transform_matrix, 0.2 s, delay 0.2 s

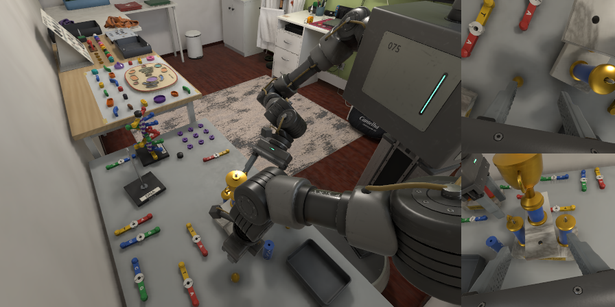R 490 -39 167, 71 41 -57, 49 -87 -1, 80. L 599 129 114, 8 -15 -99, -87 -50 1, 59. Camera 687 383 727, -20 -69 -69, -95 30 -3
right matrix: 0.501 0.492 0.712 0.490 0.278 -0.871 0.406 -0.039 0.820 -0.005 -0.572 0.167; gripper: 0.080
left matrix: 0.494 -0.866 0.079 0.599 -0.853 -0.500 -0.148 0.129 0.168 0.006 -0.986 0.114; gripper: 0.059

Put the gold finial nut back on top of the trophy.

right matrix: 0.514 0.453 0.728 0.508 0.263 -0.891 0.370 -0.027 0.817 0.001 -0.577 0.149
left matrix: 0.501 -0.866 -0.003 0.624 -0.866 -0.501 0.001 0.159 -0.002 0.002 -1.000 0.066
